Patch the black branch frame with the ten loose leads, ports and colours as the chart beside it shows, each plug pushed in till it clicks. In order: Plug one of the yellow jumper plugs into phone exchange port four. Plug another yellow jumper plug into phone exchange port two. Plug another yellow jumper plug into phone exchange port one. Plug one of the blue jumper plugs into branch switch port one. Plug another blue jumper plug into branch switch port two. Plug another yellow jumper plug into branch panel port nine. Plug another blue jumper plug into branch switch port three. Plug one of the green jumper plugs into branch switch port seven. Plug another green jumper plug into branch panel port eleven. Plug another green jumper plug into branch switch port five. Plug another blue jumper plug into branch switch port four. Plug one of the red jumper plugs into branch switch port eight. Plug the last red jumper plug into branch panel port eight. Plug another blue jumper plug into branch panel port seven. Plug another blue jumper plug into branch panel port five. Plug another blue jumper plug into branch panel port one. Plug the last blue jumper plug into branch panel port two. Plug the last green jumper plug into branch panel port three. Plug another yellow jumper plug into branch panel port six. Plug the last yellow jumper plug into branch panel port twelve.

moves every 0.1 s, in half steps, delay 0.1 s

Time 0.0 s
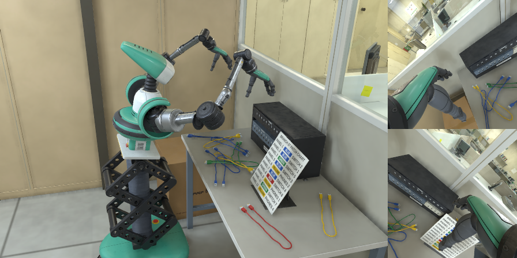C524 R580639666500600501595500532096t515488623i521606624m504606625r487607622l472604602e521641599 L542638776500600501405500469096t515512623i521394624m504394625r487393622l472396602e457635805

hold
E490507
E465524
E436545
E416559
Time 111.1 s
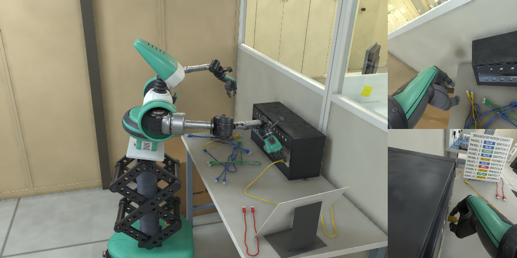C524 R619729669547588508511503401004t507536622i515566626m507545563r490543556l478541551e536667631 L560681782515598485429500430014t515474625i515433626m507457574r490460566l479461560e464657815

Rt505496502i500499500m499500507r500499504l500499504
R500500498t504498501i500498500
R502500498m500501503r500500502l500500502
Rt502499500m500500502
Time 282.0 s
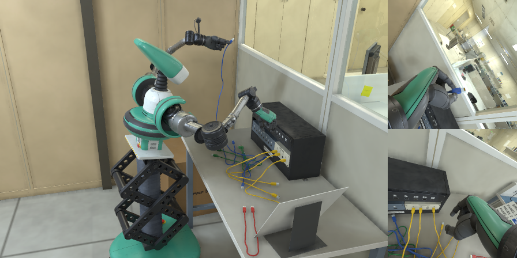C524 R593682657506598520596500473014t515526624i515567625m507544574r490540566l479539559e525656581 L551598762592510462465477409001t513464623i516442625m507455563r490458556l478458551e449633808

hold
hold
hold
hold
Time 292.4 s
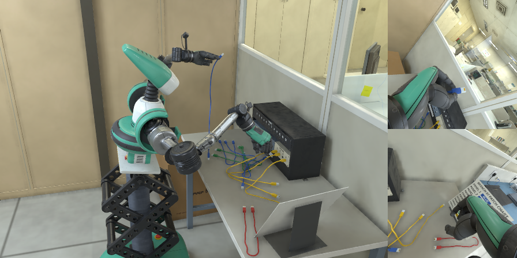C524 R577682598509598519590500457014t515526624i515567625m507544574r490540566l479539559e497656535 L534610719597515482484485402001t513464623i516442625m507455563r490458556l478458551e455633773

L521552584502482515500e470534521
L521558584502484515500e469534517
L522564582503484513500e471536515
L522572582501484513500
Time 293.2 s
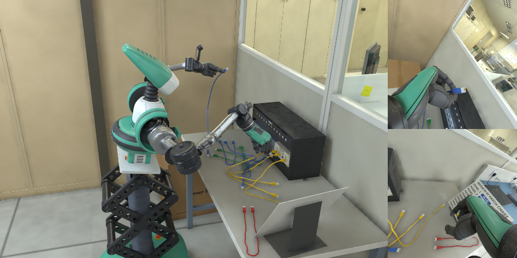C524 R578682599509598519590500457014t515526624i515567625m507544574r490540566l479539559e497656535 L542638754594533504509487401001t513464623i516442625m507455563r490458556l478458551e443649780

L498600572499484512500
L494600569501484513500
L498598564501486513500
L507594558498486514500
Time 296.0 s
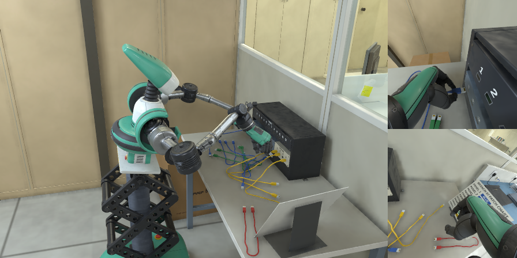C524 R578682598509598519590500457014t515526624i515567625m507544574r490540566l479539559e497656535 L586730764550584522543498410001t513464623i516442625m507455563r490458556l478458551e494669754

L510500503
L510500503
L510498503
L508498502
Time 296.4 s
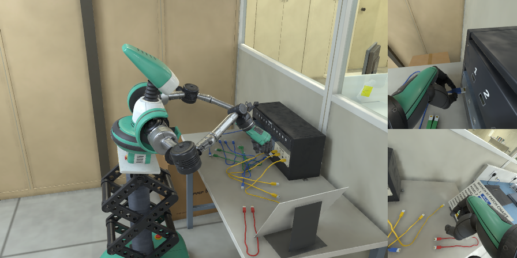C524 R577682599509598519590500457014t515526624i515567625m507544574r490540566l479539559e497656535 L588730765550584522543498410001t513464623i516442625m507455563r490458556l478458551e496669752

L508498502
L508500502
hold
hold
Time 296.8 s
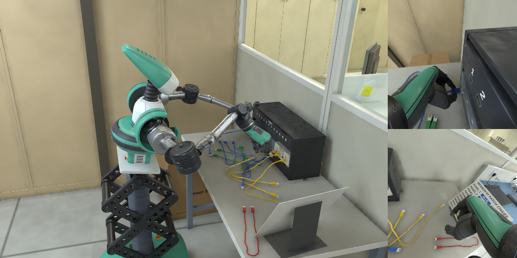C524 R577682599509598519590500457014t515526624i515567625m507544574r490540566l479539559e497656535 L589730765550584522543498410000t511464623i516441625m507455563r490458556l478458551e497669751

hold
L512500501497496497500t508474489i505527487r500499499
L520500501495492497500t508473488i505528486
L523500500495490497500i505529486
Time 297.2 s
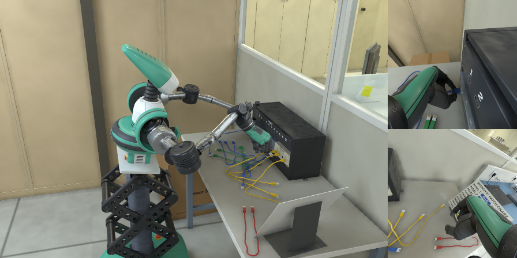C524 R577682599509598519590500457014t515526624i515567625m507544574r490540566l479539559e497656535 L590730765550584522545497411000t511463623i516441625m507455563r490457556l478458551e497670750

L525500500495490497500
L529502501493490496500
L529502501495492497500t512476490i506531484
L523500500497494497500
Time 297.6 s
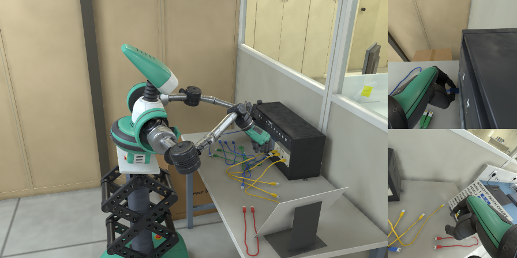C524 R577682599509598519590500457014t515526624i515567625m507544574r490540566l479539559e497656535 L593730765549584522552492415000t507460621i516440625m507455563r490457556l478458551e500671745

L521502499497498497500t511476490i505530485
L521502499
hold
hold
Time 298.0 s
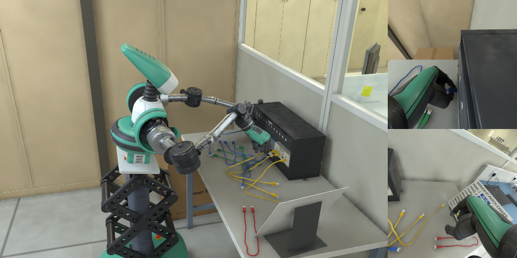C524 R577682598509598519590500457014t515526624i515567625m507544574r490540566l479539559e497656535 L594730765549584522554491416000t504458620i516439625m507455563r490457556l478458551e502671742

hold
L507502498t510484494i503525490
L499504496t504494499i501509498
L501502496501502498500t499501500i499500500
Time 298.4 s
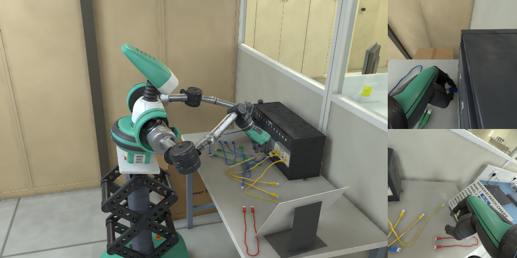C524 R577682598509598519590500457014t515526624i515567625m507544574r490540566l479539559e497656535 L593730765549584522554490416000t505458620i520439626m507455563r490457556l478458551e502671742

Lt498502500i496499500
L503502497t499502499i499499499
Lt500503500i499499499
Lt500503500i500499499
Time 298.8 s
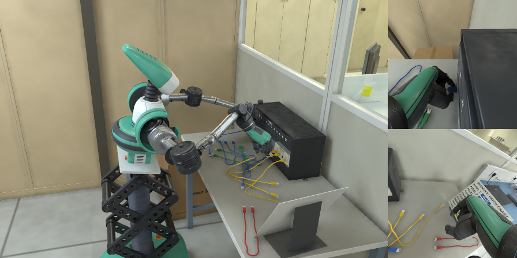C524 R578682598509598519590500457014t515526624i515567625m507544574r490540566l479539559e497656535 L594730765550584522553490416000t504460620i517435626m507455563r490457556l478458551e501671744

hold
Li500500499
hold
L496496499
L492488498
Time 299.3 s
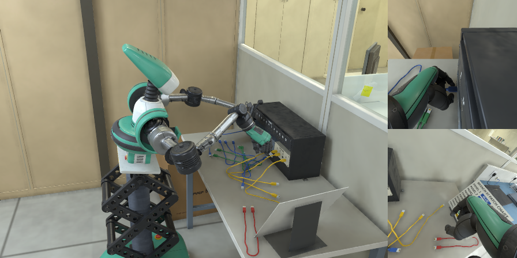C524 R578682598509598519590500457014t515526624i515567625m507544574r490540566l479539559e497656535 L594730765550584522553490416003t504462620i516433625m507455563r490457556l478458551e501671744

L485478494500498500500i500501500
L474468487500496500500
L462468478502488501500
L450476470504476501500t503504502i499501501m500501503r500502502l500501502
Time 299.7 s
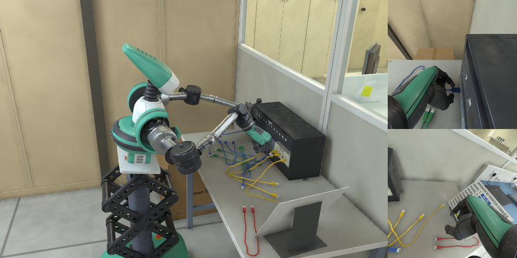C524 R578682599509598519590500457014t515526624i515567625m507544574r490540566l479539559e497656535 L591726763550584523554490417003t504462620i516434625m507455563r490457556l478458551e499669747

L440492461506464502500t507509503i499499500m500501507r500501504l500501503
L432508453508452502500t508509503i499499500m500502507r500503505l501502505
L427522446510444503500t507507502m500502504r500501506l500501503e522512464
L426530443511440505500m500499505r500500504l501502504e524506455
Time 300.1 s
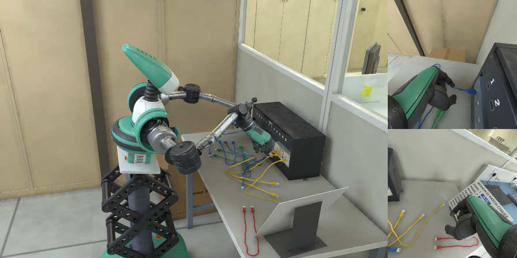C524 R577682599509598519590500457014t515526624i515567625m507544574r490540566l479539559e497656535 L579724756543583537572493431009t510469623i516433625m507457569r490459560l478459554e499668748

L426530443511438505500t503502501r500499503e528492448
L426530443509436506500r500500502l501501503e527480443
L431524449509440506500r500500502e525474445
L437520456507446506500e521482454
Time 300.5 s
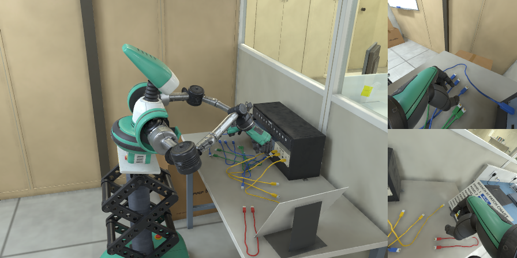C524 R578682599509598519590500457014t515526624i515567625m507544574r490540566l479539559e497656535 L562730745521580557594499467014t514473624i515433625m507456573r490459564l479461558e504667738

L451516466505458505500r500500501e513490466
L467510477503470503500e508496477
L481508487501482502500e504500486
L491502494
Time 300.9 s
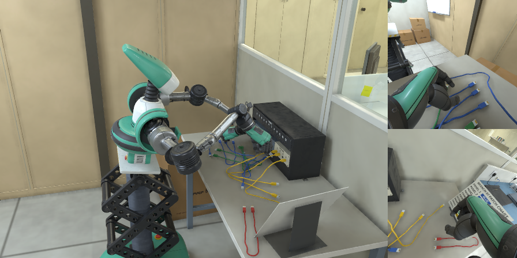C524 R578682598509598519590500457014t515526624i515567625m507544574r490540566l479539559e497656535 L551733738500577564600503496014t515473624i515433625m507456574r490460566l479461559e507664731

hold
hold
hold
B502498503
B509493513
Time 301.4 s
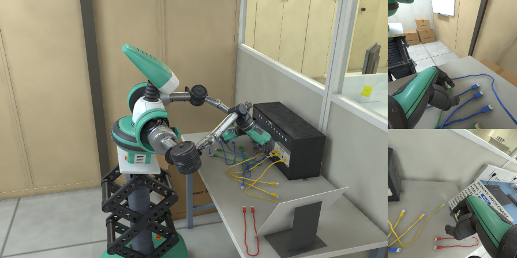C524 R578682599509598519590500457014t515526624i515567625m507544574r490540566l479539559e497656535 L550734737498577564600504499014t515473624i515433625m507456574r490460566l479461559e508664730

B519485527
B527479538
B530477542
L504502499 B529478541
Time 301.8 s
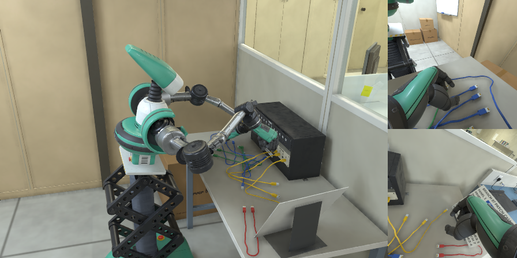C524 R588681605508598519593500463014t515526624i515567625m507544574r490540566l479539559e513656536 L551733742494577563600503506014t515473624i515433625m507456574r490460566l479461559e510664731

B525481535
B516487524
hold
hold
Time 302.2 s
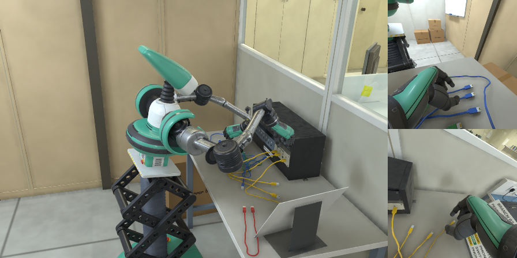C524 R605682615505598520596500473014t515526624i515567625m507544574r490540566l479539559e536656539 L555734748487577562599504516014t515473624i515433625m507456574r490460566l479461559e514664733

hold
hold
hold
hold
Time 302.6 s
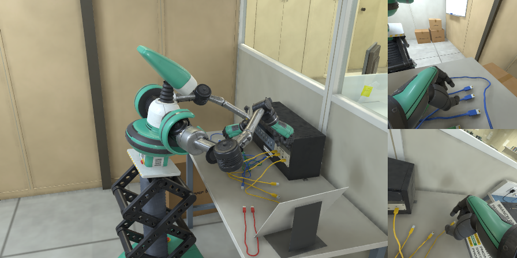C524 R604682615506598520596500473014t515526624i515567625m507544574r490540566l479539559e536656540 L554734748487577562599503516014t515473624i515433625m507456574r490460566l479461559e513664733

hold
hold
L497502503
L497508507
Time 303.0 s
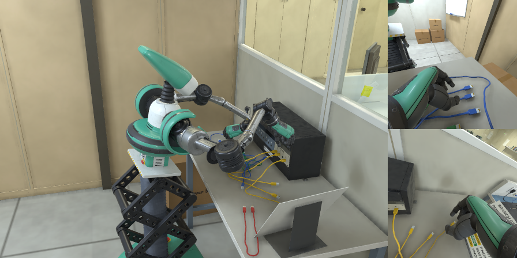C524 R605682615506598520596500473014t515526624i515567625m507544574r490540566l479539559e536656540 L554734748487577562599504516014t515473624i515433625m507456574r490460566l479461559e514664733

L494516513
L494520519
L493522521
L495520520
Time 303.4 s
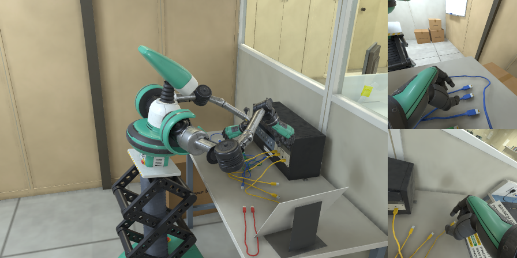C524 R605682615506598520596500473014t515526624i515567625m507544574r490540566l479539559e536656540 L553737750487577562599504516014t515473624i515433625m507456574r490460566l479461559e513666734

L496516514
L499510508
hold
L500502500
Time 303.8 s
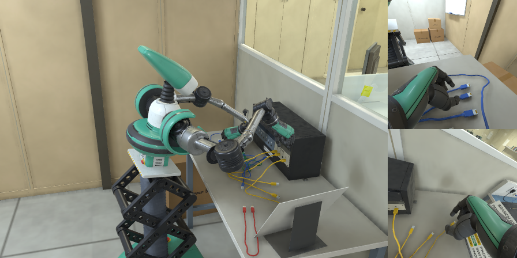C524 R605682615506598520596500473014t515526624i515567625m507544574r490540566l479539559e536656540 L552740753487577562599504516014t515473624i515433625m507456574r490460566l479461559e512668735

hold
hold
L500504509
L499512517503500499500
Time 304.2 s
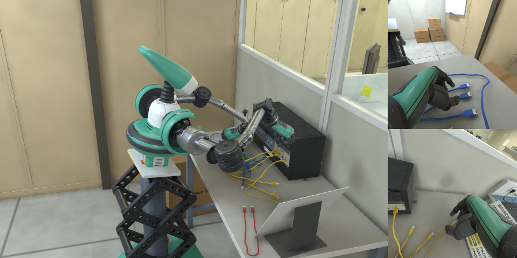C524 R604682615506598520596500473014t515526624i515567625m507544574r490540566l479539559e536656540 L552741753487577562599504516014t515473624i515433625m507456574r490460566l479461559e513668735

L498524528
L498532534504500500500
L497536531
L498534523t500497500i499502500
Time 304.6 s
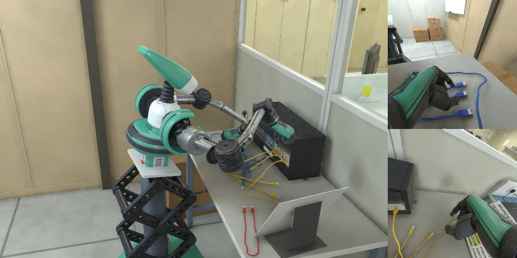C524 R604682615506598520596500473014t515526624i515567625m507544574r490540566l479539559e536656540 L552745758487576564599503517014t515473624i515433625m507456574r490460566l479461559e512672734

L499526513500500500500t500495500i500504500
L499518506t500495500i500505500
L498508504t500496500i500505500
Lt500496500i500505500
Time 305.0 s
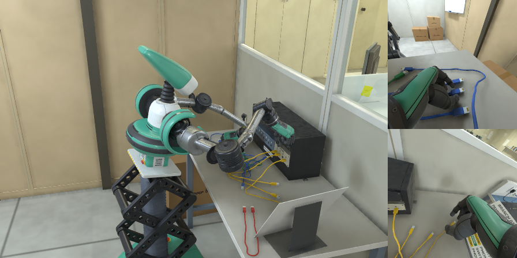C524 R605682615506598520596500473014t515526624i515567625m507544574r490540566l479539559e536656540 L552751762487576564599503517008t515469624i515436625m507456574r490460566l479461559e513677732

L498500499t500496500i501505500
L498502499t500496500i501505500
Lt501495498i501505498
L500504500t501486495i502513495m500500498r500500498l500499498
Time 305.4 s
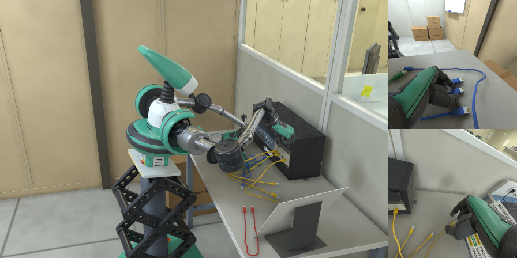C524 R604682615506598520596500473014t515526624i515567625m507544574r490540566l479539559e536656540 L552751762487576564599503517003t515466625i516440626m507456574r490460566l479461559e513677732

Lt502478491i504521491m500500497r500500497l501500497
Lt502477490i504522490l501500497
Li502523490m500500497r500500497l501500497
Lt502479492m500500497r500500497
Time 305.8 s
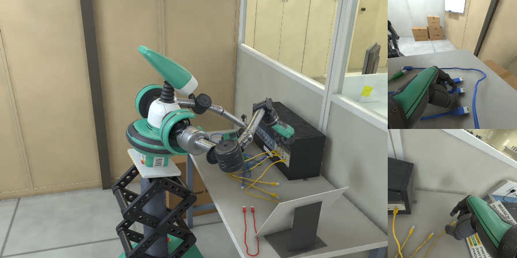C524 R604682615506598520596500473014t515526624i515567625m507544574r490540566l479539559e536656540 L552752762487576564599503517000t516464624i520442625m507456571r490460563l479461557e513677732

Lm500500497l500500498
Lm500500497r500500497l500500498
L498498499
L498492499m500500497r500499497l500499498
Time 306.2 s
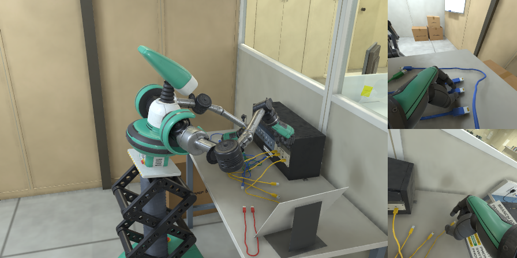C524 R604682615506598520596500473014t515526624i515567625m507544574r490540566l479539559e536656540 L552752762487576564599503517001t516464624i517441625m507456567r490460559l479461554e513677732

L497480497
L494462493t504478491m500500497
L492446494500502500500m500499498r500499499l500499499
L487432500500504500500
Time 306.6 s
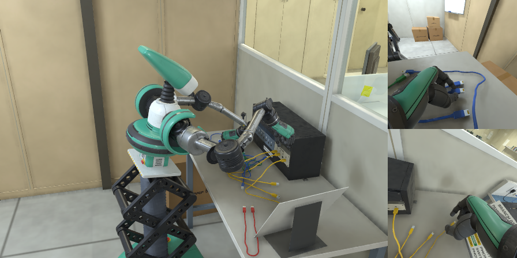C524 R605682615506598520596500473014t515526624i515567625m507544574r490540566l479539559e536656540 L551746761487576564599503516001t515464624i517442625m507456564r490459557l479460552e512674735

L482422510502508501500
L479414521503512499500r499499499l500499499
L477414531503514499500
L477418545504516502500
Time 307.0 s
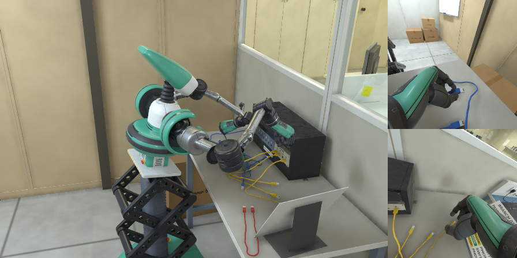C524 R605682615506598520596500473014t515526624i515567625m507544574r490540566l479539559e536656540 L548730764493575566600502509001t515464624i517442625m507455563r490458556l478458551e507660744

L479430556504516502500
L480442568504518500500
L483450576504518500500e456456528
L483454580504520500500t505478491r500499500
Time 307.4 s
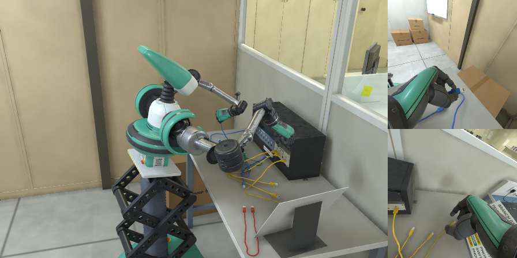C524 R605682615506598520596500473014t515526624i515567625m507544574r490540566l479539559e536656540 L544716776501573568600502496001t515464624i517442625m507455563r490458556l478458551e498648752

L484456583504520500500
L484458583503520497500
L484458583503518497500
L484458583505520498500
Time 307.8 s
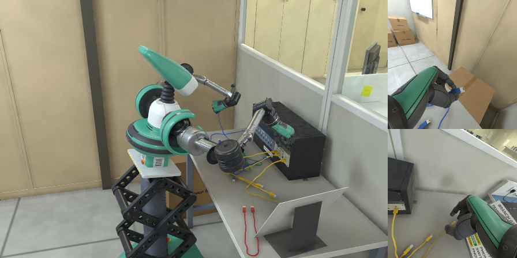C524 R605682615506598520596500473014t515526624i515567625m507544574r490540566l479539559e536657540 L541708793512572569598501482001t516465624i517442625m507455563r490457556l478458551e487641758

L485458581504518500500e446496528
L486462570504516500500e447512531
L489470559503514499500e455516526
L492482542503510499500e468512516
